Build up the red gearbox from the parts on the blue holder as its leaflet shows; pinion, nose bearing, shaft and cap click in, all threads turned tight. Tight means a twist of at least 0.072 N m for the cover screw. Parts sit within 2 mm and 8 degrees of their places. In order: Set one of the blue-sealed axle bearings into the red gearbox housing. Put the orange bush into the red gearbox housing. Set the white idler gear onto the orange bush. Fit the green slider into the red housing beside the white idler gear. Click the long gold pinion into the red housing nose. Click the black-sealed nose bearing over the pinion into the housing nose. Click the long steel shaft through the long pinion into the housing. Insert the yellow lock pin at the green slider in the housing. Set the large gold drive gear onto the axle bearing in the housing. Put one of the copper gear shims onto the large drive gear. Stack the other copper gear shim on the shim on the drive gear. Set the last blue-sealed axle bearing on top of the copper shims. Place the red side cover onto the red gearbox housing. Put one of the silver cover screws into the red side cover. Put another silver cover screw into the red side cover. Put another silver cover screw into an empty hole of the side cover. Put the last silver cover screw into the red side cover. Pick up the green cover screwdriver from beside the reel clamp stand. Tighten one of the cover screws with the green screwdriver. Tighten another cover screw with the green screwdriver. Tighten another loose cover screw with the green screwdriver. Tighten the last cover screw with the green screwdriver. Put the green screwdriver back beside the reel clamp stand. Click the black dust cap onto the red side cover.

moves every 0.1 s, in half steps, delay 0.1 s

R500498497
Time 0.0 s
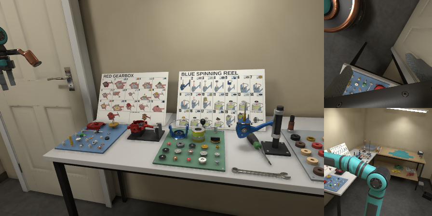C519 R312541479500600500461500592110

R509492489502504497500
R523484477504510488500
R545472459510518477500
R567462440511526466500
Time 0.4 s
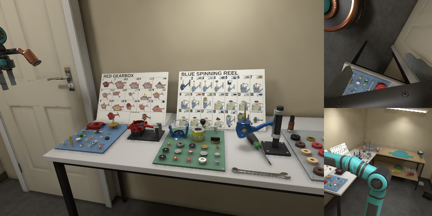C519 R314540478503600501464500593110

R583454426512532459500
R592448417511536453500
R597444411510538452500
R598442409508540448500
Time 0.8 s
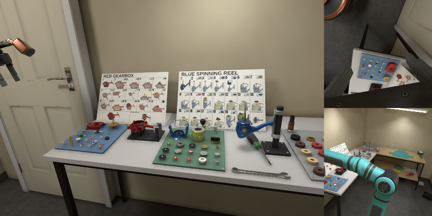C519 R327534467525597505480500598110

R597442408505540448500
R593444410501538450500
R580450420500534457500
R565458436498526463500
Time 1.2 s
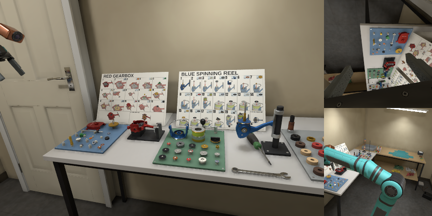C519 R342525453550586499502500600110

R543470455498518476500
R522482474498510486500
hold
hold
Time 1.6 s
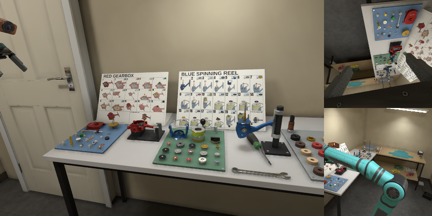C519 R349521446560579493511500599110

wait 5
R497498498
hold
hold
hold
hold
B500499501
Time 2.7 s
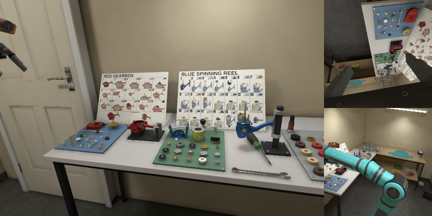C519 R349520445561579493512500599110

B502495503
B504489506
B506484510
B507479513
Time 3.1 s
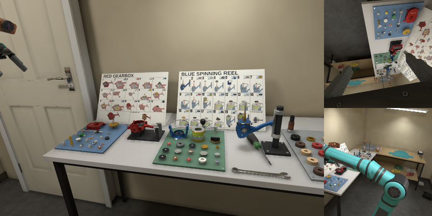C519 R350521444561579494510500599110

B509474516
B511469519
B513464522
B514460524
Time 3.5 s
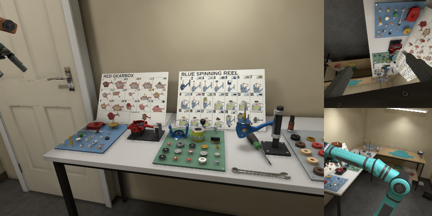C519 R354520440561579497505500600110

B516456527
B518452529
B519448532
B521445534
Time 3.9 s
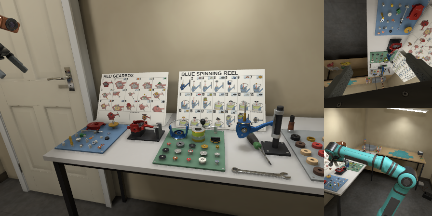C519 R361520432561579502497500600110

B522442536
B523439537
B524437539
B525435540
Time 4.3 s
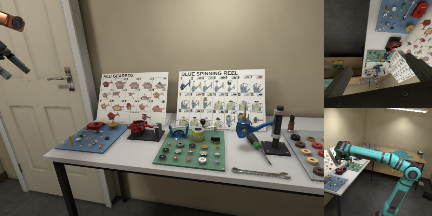C519 R371520423561579509486500599110

B525433541
B526432542
B526431543
B527430543
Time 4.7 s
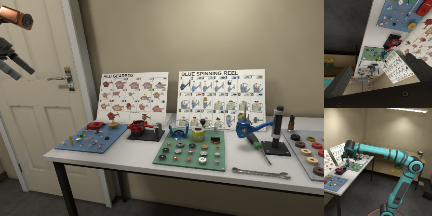C519 R384520415559579516474500596110

B527430543
B526431543
B526432542
B526433541
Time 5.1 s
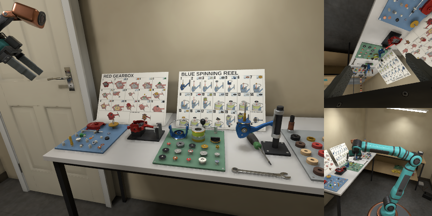C519 R398520408557579524461500592110

B525434541
B524436540
B523438538
B522441536
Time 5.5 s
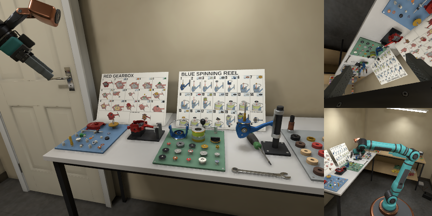C519 R412520403553579531450500587110

B521444535
B520447533
B519450530
B517454528
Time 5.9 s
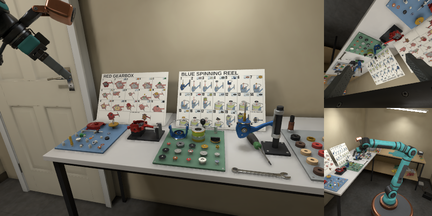C519 R424520400550579536442500581110

B515458526
B513463523
B511467520
B510472517
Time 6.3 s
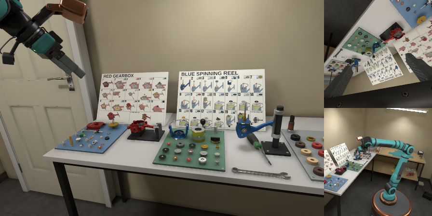C519 R433520399547579540436500577110

B508477514
R498498499 B507482511
B505487508
B503493504
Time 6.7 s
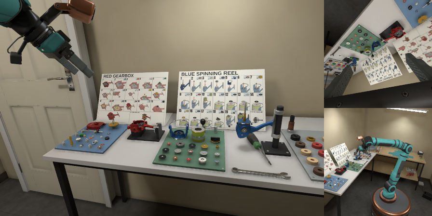C519 R438520399545579541433500574110

hold
hold
hold
hold
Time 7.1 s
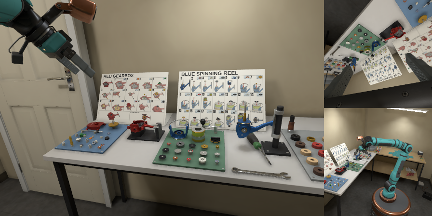C519 R438520399545579542432500574110

R487510513498504503500
R473522532494510508500
R453540557489518514500
R438552576485524519500
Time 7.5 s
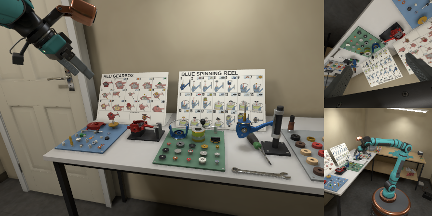C519 R436523402544581539435500576110

R427562587483528522500
R423568592483530522500
R419568594483530525500
R419568597485532526500
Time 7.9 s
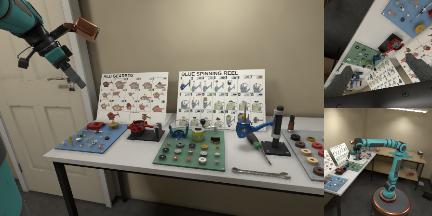C519 R425532416539589525447500585110

R419568597486532527500
R418568598488530529500
R418566598488530529500
R418566598489530530500
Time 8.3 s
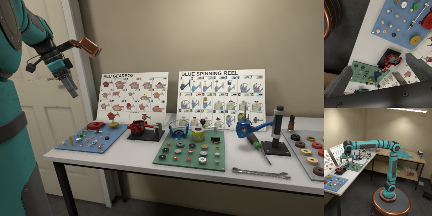C519 R412544432529595512462500593110

R418566598491530528500
R418566598492530529500
R418564598495530529500
R422560594495530529500
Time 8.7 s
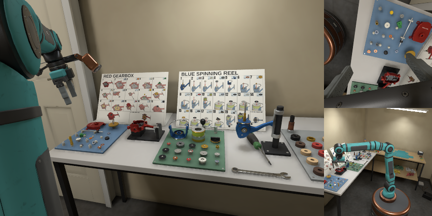C519 R399554448515599503478500598110

R436550579496524525500
R450538560498518519500
R469522537500512513500
hold
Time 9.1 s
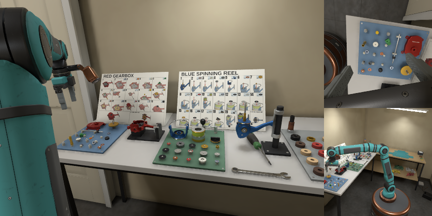C519 R388563461502600500491501600110

hold
hold
hold
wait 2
R502496497
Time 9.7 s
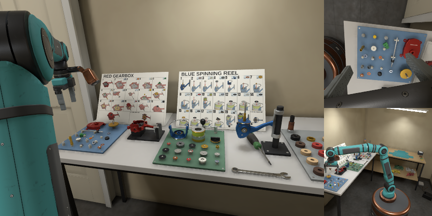C519 R387564462500600500493500600110

hold
R504496498
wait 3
R519512502500510500500
R537528508500520500500
R565552515500534500500
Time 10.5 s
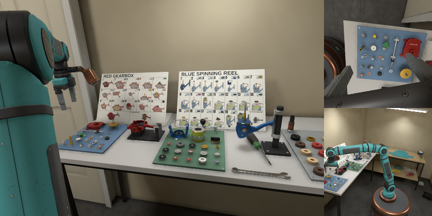C519 R388564462500600500494500600110

R582570521500546500500
R597582525500554500500
R606588527500556500460
R609590526501554498460
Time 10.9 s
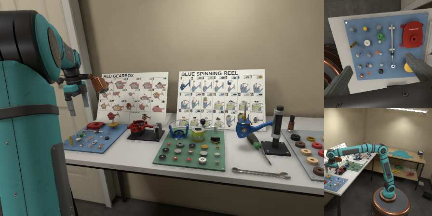C519 R399574466500600500516500599110

R606592527501552498460
R597596525501552498460
R585598521500554500467
R562588515500550500500
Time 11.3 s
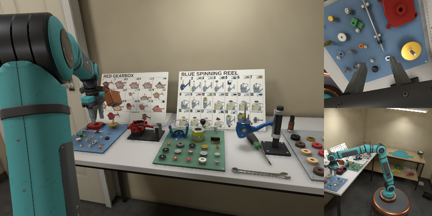C519 R416589470500600500545500590036

R538572507500540500500
R519546502500526500500
hold
hold
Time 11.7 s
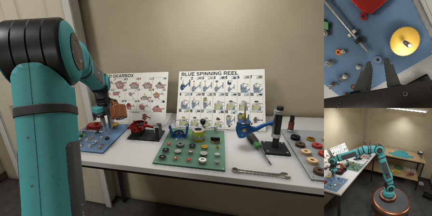C519 R424602472500600500565500576024

hold
hold
hold
R500504497
R498510496
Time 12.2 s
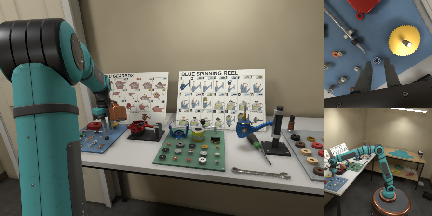C519 R424603472500600500566500575024

R498516496
R500516497
R500512497
hold
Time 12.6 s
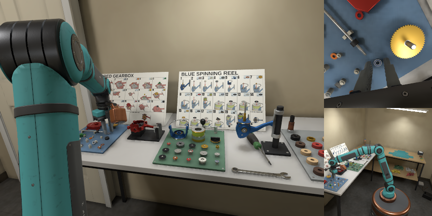C519 R424606472500600500566500575024

hold
hold
R501498498500500500476
hold
hold
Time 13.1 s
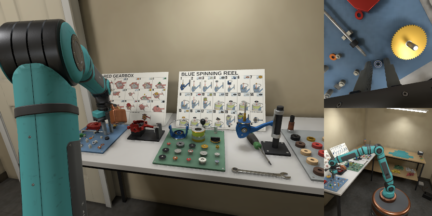C519 R423607472500600500566500575024

hold
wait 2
R501476498
R505456496501502498500
R528438494501508498500
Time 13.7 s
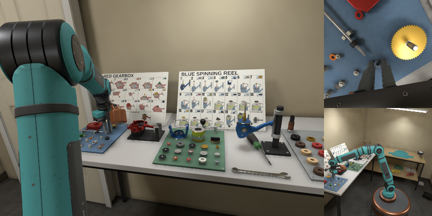C519 R423607472500600500566500575014

R556434490500512500500
R588438485500514500500
R612444480500514500500
R624452478500514500500
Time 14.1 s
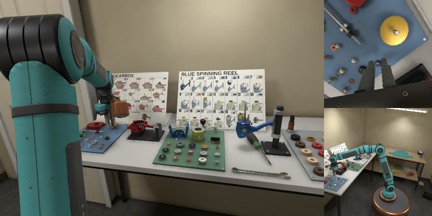C519 R430597471500600500570500572014

R630460477500514500500
R627474477500516500500
R618492478501518498500
R588512485501516498500
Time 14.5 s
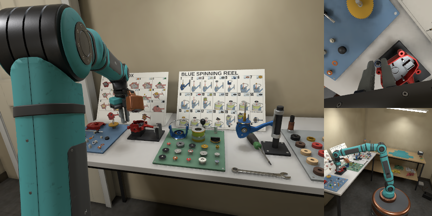C519 R450591468500600500575500566014

R554528489501512498500
R526526495
R511516496498504499500
hold
